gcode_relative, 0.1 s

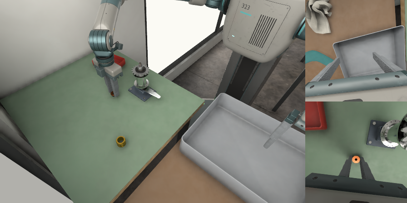R 676 -294 870, 0 0 -100, -10 99 0, 30. L 541 365 1022, 0 0 -100, 0 -100 0, 128. Base. Camera 927 256 1459, -44 -49 -75, -74 67 -1

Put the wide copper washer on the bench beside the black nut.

T1 G91 G1 X0.0 Y0.0 Z0.0 A0.0 B0.0 C0.0 S43.6
